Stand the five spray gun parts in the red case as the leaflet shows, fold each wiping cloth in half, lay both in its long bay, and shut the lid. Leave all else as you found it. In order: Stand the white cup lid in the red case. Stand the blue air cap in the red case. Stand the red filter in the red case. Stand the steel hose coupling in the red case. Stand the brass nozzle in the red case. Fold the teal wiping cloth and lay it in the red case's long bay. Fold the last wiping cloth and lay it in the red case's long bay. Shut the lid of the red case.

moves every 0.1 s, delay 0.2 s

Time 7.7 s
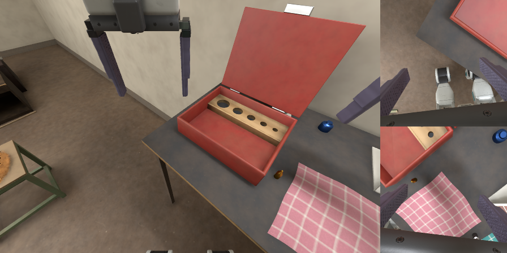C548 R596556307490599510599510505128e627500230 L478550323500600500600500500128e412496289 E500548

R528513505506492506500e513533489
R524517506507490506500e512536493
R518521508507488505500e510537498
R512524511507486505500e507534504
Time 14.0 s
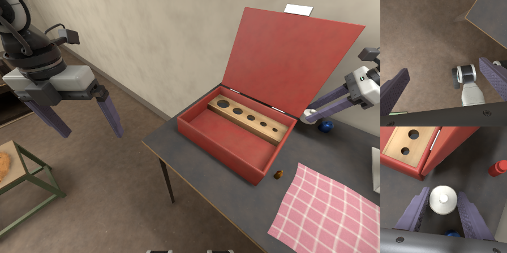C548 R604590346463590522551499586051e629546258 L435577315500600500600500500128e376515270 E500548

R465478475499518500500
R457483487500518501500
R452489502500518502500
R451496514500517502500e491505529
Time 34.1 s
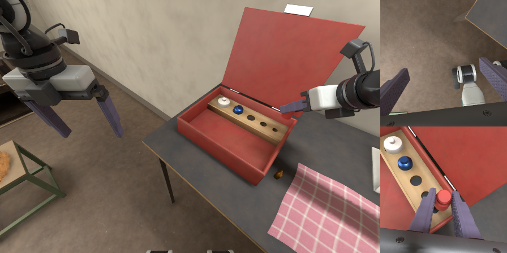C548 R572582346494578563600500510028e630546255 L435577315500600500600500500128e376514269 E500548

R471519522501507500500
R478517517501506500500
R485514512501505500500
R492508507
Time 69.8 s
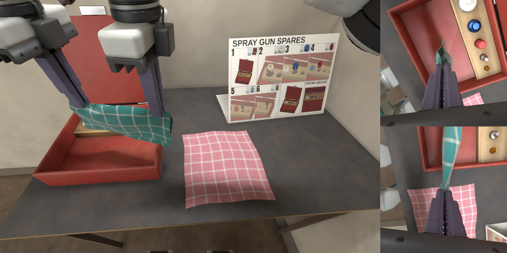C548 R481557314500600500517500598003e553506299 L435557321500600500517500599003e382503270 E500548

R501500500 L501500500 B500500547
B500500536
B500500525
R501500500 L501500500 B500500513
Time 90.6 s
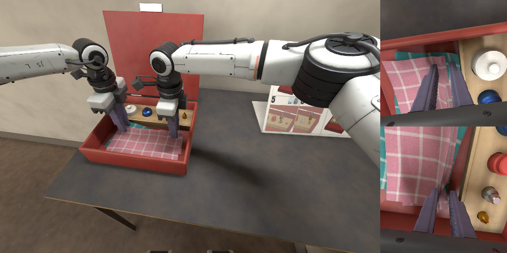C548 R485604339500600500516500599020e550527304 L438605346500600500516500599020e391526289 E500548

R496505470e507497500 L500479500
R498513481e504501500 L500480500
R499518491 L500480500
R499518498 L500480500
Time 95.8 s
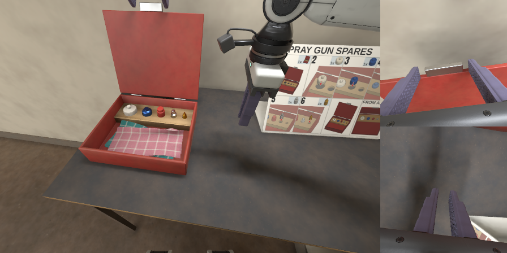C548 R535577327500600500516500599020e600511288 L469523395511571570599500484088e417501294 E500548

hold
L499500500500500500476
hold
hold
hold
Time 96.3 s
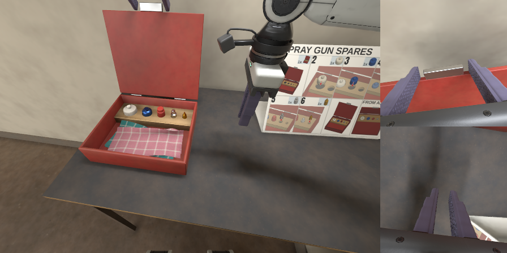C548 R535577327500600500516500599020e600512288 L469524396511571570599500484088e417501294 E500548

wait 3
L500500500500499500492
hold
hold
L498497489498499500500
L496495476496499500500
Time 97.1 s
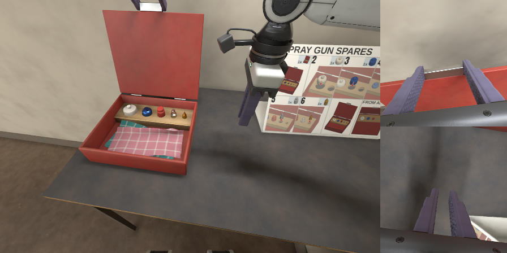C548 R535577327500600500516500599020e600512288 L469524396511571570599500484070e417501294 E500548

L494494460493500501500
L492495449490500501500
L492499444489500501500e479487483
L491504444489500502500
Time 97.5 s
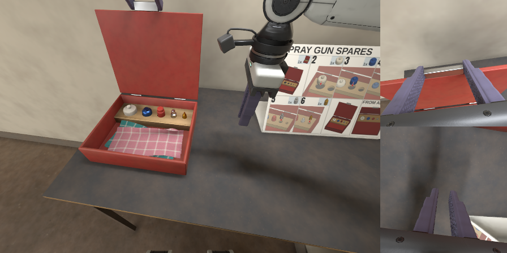C548 R535577327500600500516500599020e600512288 L467521381510576564599500484070e410497289 E500548

L492509444489500501500
L492513445488500502500
L492518447488500502500
L492522449489500501500
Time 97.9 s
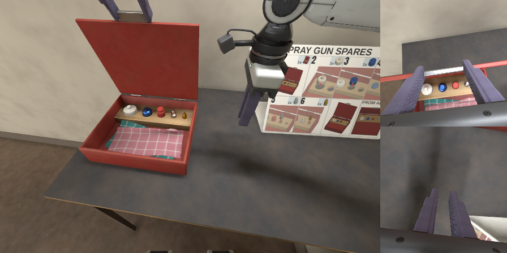C548 R535577327500600500516500599020e600512289 L464524360509583555599500484070e402495283 E500548

L493527451489500501500e483504489
L493531453488500502500e485505490
L493535455488500502500e486508493
L494538458488500502500e486511495
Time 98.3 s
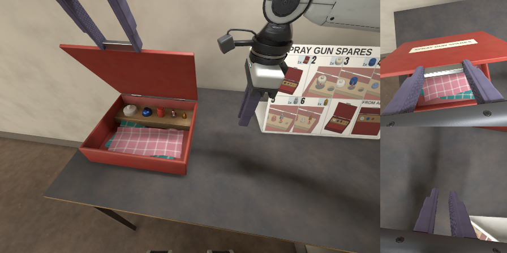C547 R535577327500600500516500599020e600512289 L460535335506591540599500484070e391497277 E500548

L495541462489500502500e488512497
L495543465489500502500e489514499
L496546469489500501500e491515501
L496548472489500501500e494516503
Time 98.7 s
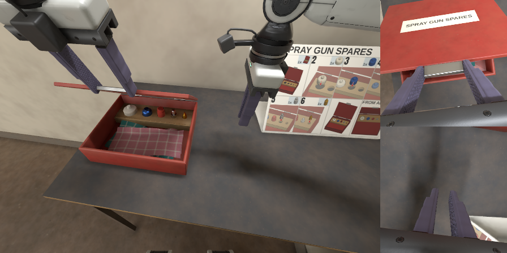C548 R535577327500600500516500599020e600512288 L457552318504596526599500484070e385502274 E500548

L497550476489500502500e496517506
L498551480489500502500e498519509
L499545486490500501500e500517509
L499537491492500501500
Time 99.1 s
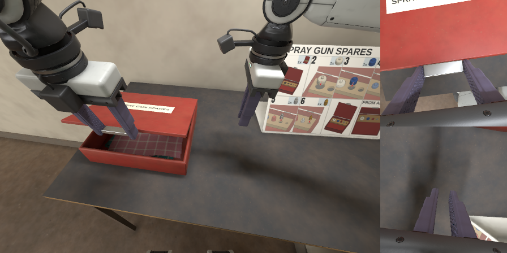C548 R535577327500600500516500599020e600512288 L456571308502599514599500484070e383508275 E500548

L500528494494500501500
L500522496495500501500
L500520497495500501500
L500517498496500501500
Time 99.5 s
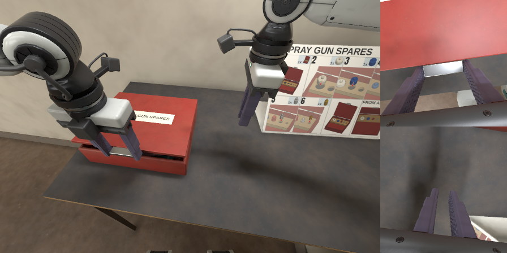C548 R535577327500600500516500599020e600512288 L455587304501600504599500484070e383516279 E500548

L500510498497500500500
hold
hold
hold
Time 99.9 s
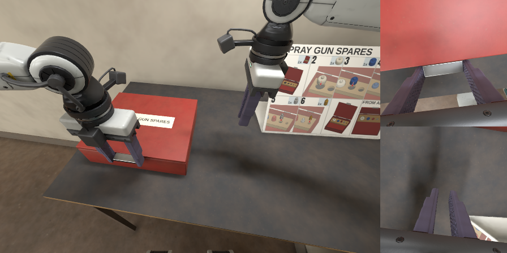C548 R535577327500600500516500599020e600512288 L455592304500600502599500484070e383518280 E500548

R500500500500500500540 L501500499498500500514
R500500500500500500540
R500500500500500500540
R500500500500500500540
R500500500500500500540 L500499501
R500500500500500500540
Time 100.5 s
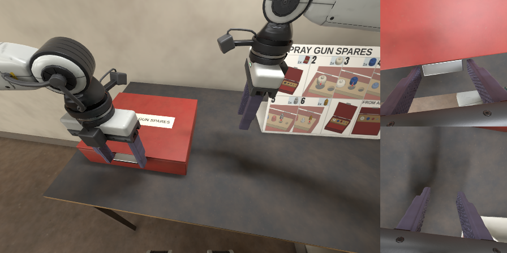C548 R535577327500600500516500599060e600512289 L455592304500600500599500484084e384518280 E500548

hold
hold
hold
hold
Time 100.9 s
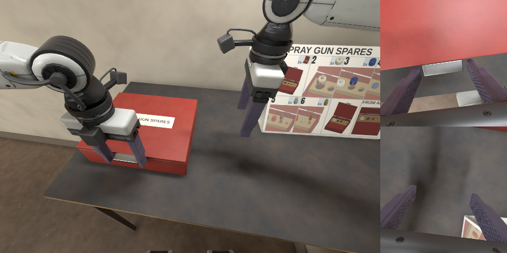C548 R535577327500600500516500599100e600512289 L455592304500600500599500484084e384518280 E500548

L500496500
L500488500
L500476500500500500526
L500465500e502483495
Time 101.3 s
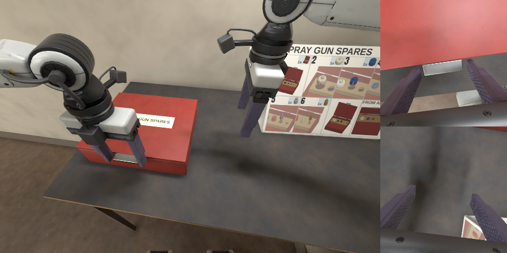C548 R535577327500600500516500599100e600512288 L455590304501600500599500484084e384517280 E500548

L500459500e503480494
L500457500e503481494
L500462500
L500472500
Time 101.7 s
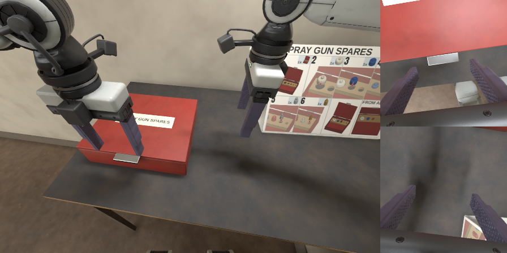C548 R535577327500600500516500599100e600512289 L455575304501600500599499484105e384511278 E500548

L500484500
L500493500
hold
hold
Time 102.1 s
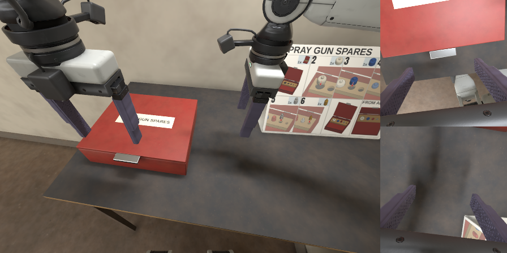C548 R535577327500600500516500599100e600512289 L455565304501600500599500484110e385507277 E500548

hold
hold
hold
hold
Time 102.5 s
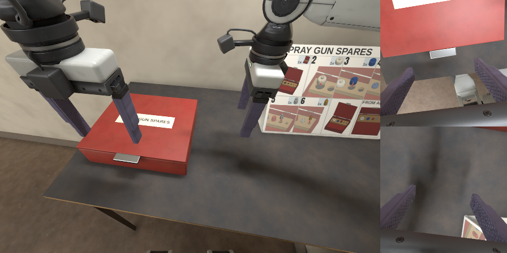C548 R535577327500600500516500599100e600512288 L455565304500600500599500484110e385507277 E500548

hold
hold
hold
hold
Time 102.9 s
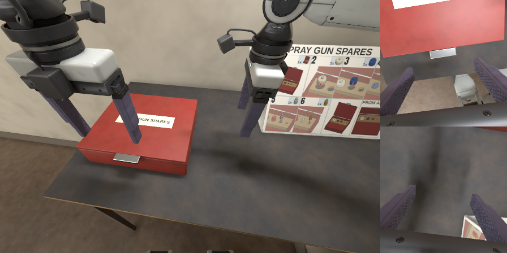C548 R535577327500600500516500599100e600512288 L455565304500600500599500484110e385507277 E500548

done
